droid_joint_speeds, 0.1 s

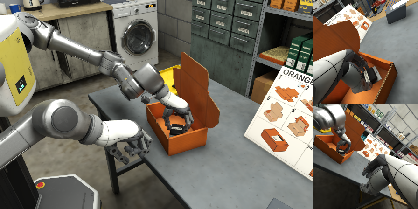R joints -7 80 12 139 63 -58 32, 505 -395 202, 19 6 -98, 93 31 20, 26, tips 15 30 134, 25 71 136, 7 72 135, -11 44 72. L joints 62 10 -60 86 27 -84 62, 672 -136 67, -1 0 -100, -96 27 1, 38, tips 14 -22 134, 27 -76 136, 7 -76 135, -11 -46 60. Torso joints 672. Base. Camera 522 -872 667, 8 83 -55, 99 -12 -3

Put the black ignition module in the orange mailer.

[-0.01, -0.02, -0.03, 0.00, -0.03, 0.01, -0.01, 0.75, 0.000, 0.000, 0.000, 0.000, 0.000, 0.000, 0.000, 0.000, 0.000, 0.000, 0.000, 0.000, -0.13, -0.05, -0.10, -0.17, -0.13, 0.22, 0.00, 0.78, 0.000, 0.000, 0.010, 0.000, 0.000, 0.000, 0.000, 0.000, 0.000, 0.000, 0.000, 0.000, 0.012, 0.000, 0.000, 0.00]
